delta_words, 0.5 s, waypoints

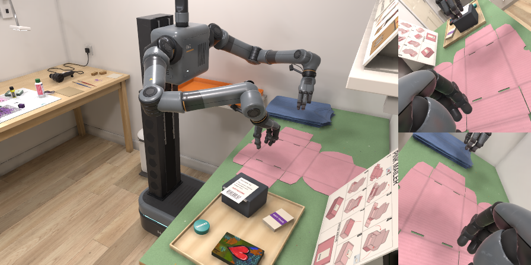R 251 589 980, 0 100 0, 80 -1 60, 35, tips 17 21 124, 26 72 124, 6 73 125, -13 40 67. L 503 589 1346, 1 100 0, 29 0 96, 34, tips 17 -22 124, 26 -72 124, 6 -72 124, -13 -40 67. Base. Camera 741, 0 49 87, 100 -1 0

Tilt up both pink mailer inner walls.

R left 17 down 80 near 4 cw 1 open 1t500500500i500500500m500500501r500500500 L left 7 down 81 near 12 cw 1 open 1t500500500i500499500m500499500r500500500 B500500499
